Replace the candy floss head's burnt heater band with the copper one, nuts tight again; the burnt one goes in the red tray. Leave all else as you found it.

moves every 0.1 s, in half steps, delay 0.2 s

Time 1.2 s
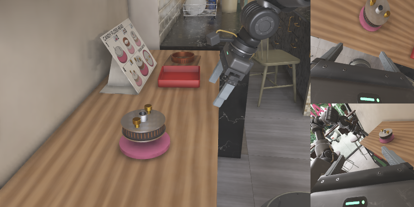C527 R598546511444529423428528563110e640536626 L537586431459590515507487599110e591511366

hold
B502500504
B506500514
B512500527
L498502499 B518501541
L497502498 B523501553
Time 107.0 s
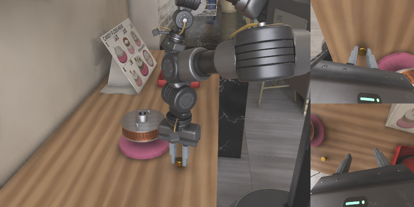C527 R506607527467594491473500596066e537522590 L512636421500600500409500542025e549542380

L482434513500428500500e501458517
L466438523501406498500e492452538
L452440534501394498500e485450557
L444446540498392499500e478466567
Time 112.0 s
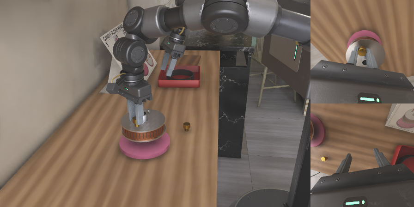C527 R506607528467594491473500596066e537522590 L481612442500600500463500593025e539528420

L500502500500626500500e499504497
L500502500500624500500
L500502500500622500500e501500498
L500502500500624500500e499504497
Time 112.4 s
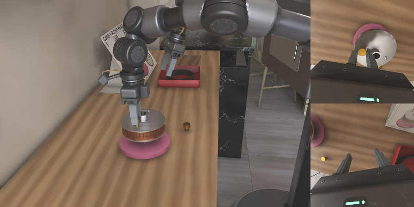C527 R506607528467594491473500596066e537522590 L481613442500600500549500587025e539528420

L500502500500624500500e499502497
L500502500500626500500e501498498
L500502500500624500500e501500498
L500502500500622500500
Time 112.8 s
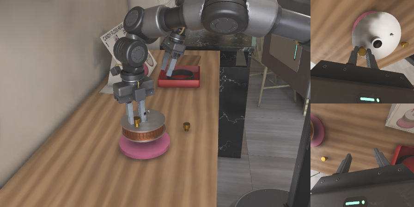C527 R506606527467594491473500596066e537522590 L481613442500600500596500527025e539528420

L500502500500614500500
L500502500500574500500
L500502500500530500500
hold
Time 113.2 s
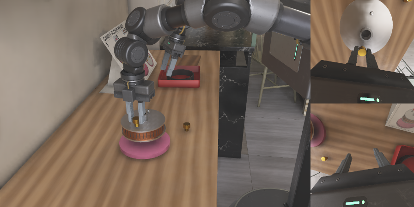C527 R506606527467594491473500596066e537522590 L481613442500600500589500455025e540525421

hold
L500500500500500500500
hold
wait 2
L500500500500498500514
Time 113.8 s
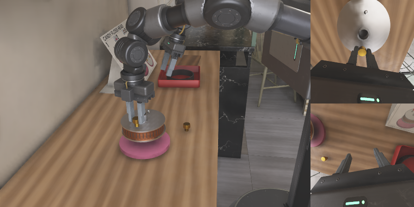C527 R506607527467594491473500596066e537522590 L481613442500600500587500451025e540525421

L500500500500500500509
L500500500500500500500
hold
L500500500500496500500
L500500500500458500500
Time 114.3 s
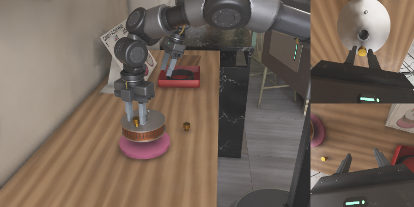C527 R506607527467594491473500596066e537522590 L481613442500600500587500451034e540525421

L500502500500410500500
L498502499500382500500
L498502499500376500500
L500500500500376500500
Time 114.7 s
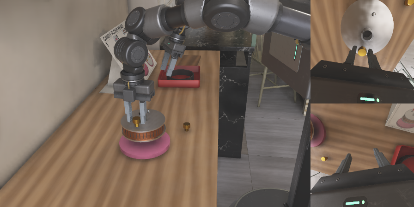C527 R506606528467594491473500596066e537522590 L481613442500600500600500491034e539528420

L500498500500374500500e496516495
L501500498500376500500e499504497
L502500501500374500500e501498498
L502500501500374500500e500498500
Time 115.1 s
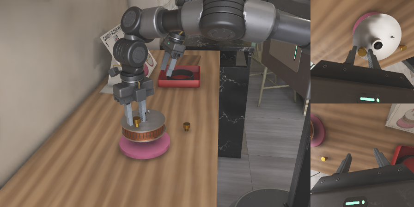C527 R506607527467594491473500596066e537522590 L481613442500600500569500572034e538532419

L500498500500374500500e500500500
L500498500500376500500e500502500
L500500500500374500500e500502500
L500500500500374500500e500500500
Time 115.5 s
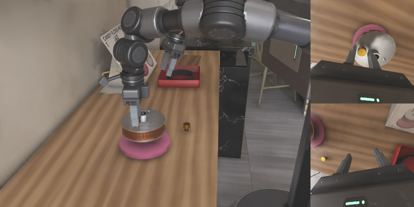C527 R506607527467594491473500596066e537522590 L481613442500600500487500599034e538532419

L501500498500374500500e500498500
L500498500500374500500e500500500
L500498500500374500500e500500500
L500500500500374500500e500500500
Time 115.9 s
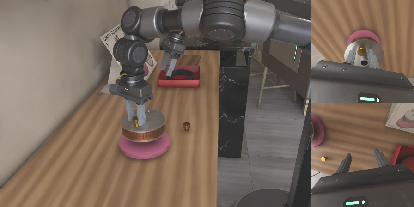C527 R506607527467594491473500596066e537522590 L481613442500600500409500542034e538532418

L500500500500376500500e499500502
L500500500500374500500e499502502
L502500501500376500500e500502500
L503500499501374498500e501496503
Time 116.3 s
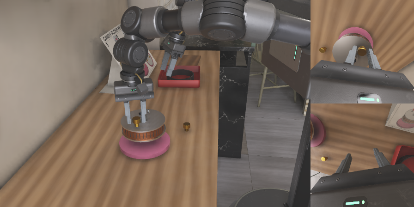C527 R506606527467594491473500596066e537522590 L481613442500600500406500465034e537532419

L501498498501376498500e502496501
L500498500500374500500e500502500
L500500500500378500467e499502497
L500500500500416500500
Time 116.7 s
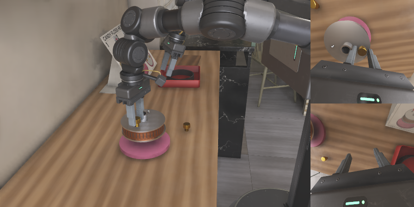C527 R506607527467594491473500596066e537522590 L481613442500600500469500405034e538532419

L500500500500462500500
hold
L502500501500504500500
L502500501500542500500
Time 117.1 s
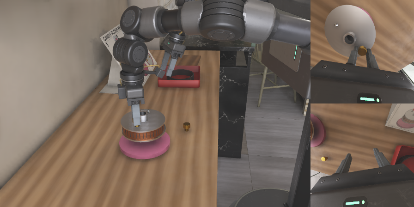C527 R506607527467594491473500596066e537522590 L481613442500600500519500402025e537532419

L502500501500588500500
L502500501500618500500e507474507
L502500501500626500500
L500500500500626500500e505488503
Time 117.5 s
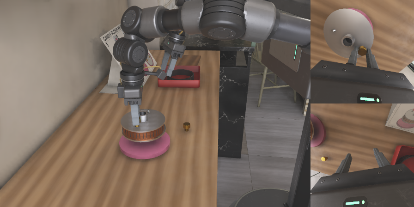C527 R506607527467594491473500596066e537522590 L481613442500600500467500405025e538529419

L500500500500624500500e500502500
L500500500500624500500e498506499
L500500500500624500500e499504497
L500500500500628500500e500504496
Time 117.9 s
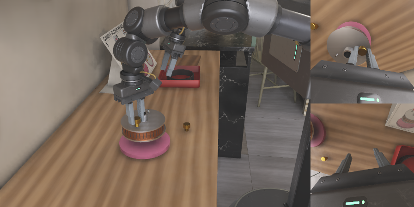C527 R506607528467594491473500596066e537522590 L481613442500600500410500456025e539528420

L500500500500626500500
L500500500500626500500e501500498
L500500500500626500500
L498500499500626500500e500502500
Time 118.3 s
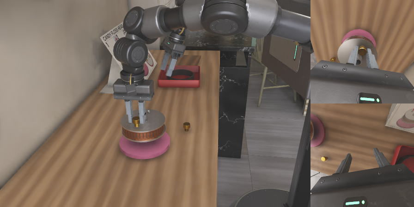C527 R506606528467594491473500596066e537522590 L481613442500600500415500553025e539528420

L498500499500626500500e499502502
L498500499500626500500e498504499
L497500501500626500500e501500498
L497500501500626500500e500502500
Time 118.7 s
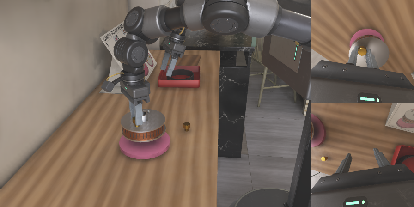C527 R506606527467594491473500596066e537522590 L481613442500600500478500597025e539528420

L499500502500626500500e500502500
L499502502500626500500e500502500
L499502502500624500500e500500500
L499502502500624500500e500500500
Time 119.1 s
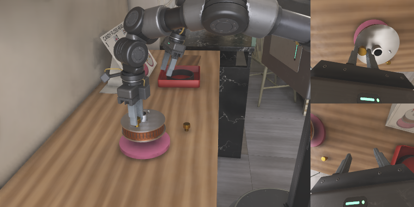C527 R506607527467594491473500596066e537522590 L481613442500600500563500578025e539528419

L499502502500628500500e500500500
L499502502500628500500e500500500
L499502502500622500500
L499502502500584500500
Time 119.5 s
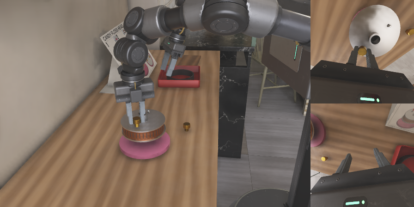C527 R506606527467594491473500596066e537522590 L481613442500600500600500500025e539528419

L501502503500538500500
hold
hold
hold
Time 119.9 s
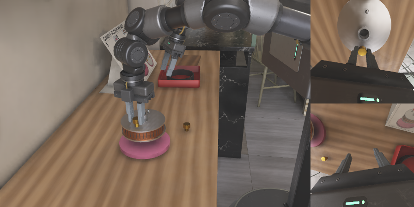C527 R506607527467594491473500596066e537522590 L481613442500600500588500452025e539526420

L500500500500500500500
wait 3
L500500500500500500514
L500500500500500500508
hold
hold
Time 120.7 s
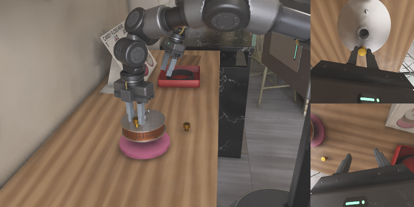C527 R506607527467594491473500596066e537522590 L481613442500600500588500452030e539526420

hold
hold
L500500500500488500500
L501500503500444500500
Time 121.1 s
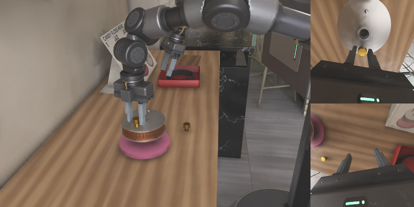C527 R506607527467594491473500596066e537522590 L481613442500600500588500452033e539526420

L501500503500400500500
L500500500500378500500
L501502498500376500500
L501500498500376500500e496514495
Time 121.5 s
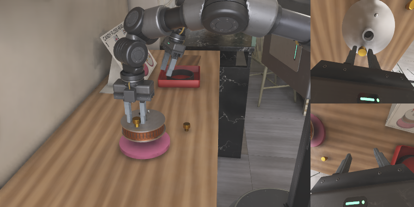C527 R506607528467594491473500596066e537522590 L481613442500600500600500509033e538530419

L500500500500374500500e499506497
L500498500500374500500e500496504
L502500501500376500500e501498498
L500500500500376500500e500502500
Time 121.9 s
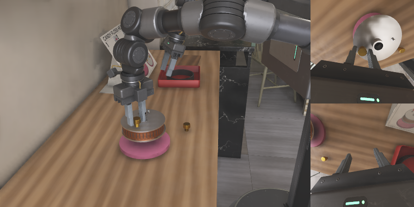C527 R506607527467594491473500596066e537522590 L481613442500600500555500584033e538531419

L500500500500374500500e499506497
L500500500500374500500e499502502
L500500500500374500500e500498500
L500500500500374500500e502496501
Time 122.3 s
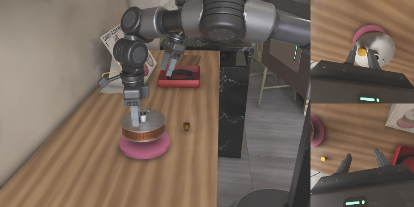C527 R506607527467594491473500596066e537522590 L481613442500600500469500595033e537532418

L500498500500374500500e502496501
L502498501500376500500e500498500
L500498500500376500500e499504497
L501500498500374500500e498504499
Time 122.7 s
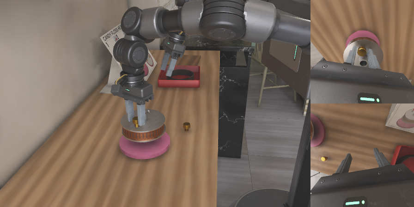C527 R506607527467594491473500596066e537522590 L481613442500600500411500545033e538531418

L501502498501374498500e499500502
L502500501501374498500e501498503
L500500500500374500500e501496503
L500500500500374500500e500498500
